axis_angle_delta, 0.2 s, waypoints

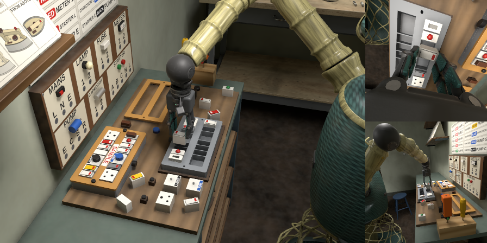R 637 25 126, 0 0 -100, 100 -2 0, 43. Camera 329 1011 965, 23 -75 -62, -96 -29 -1

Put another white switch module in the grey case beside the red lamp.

position: -0.2 0.4 -1.6; rotation: 0.26 -0.02 0.96 1.8; gripper: 3.0
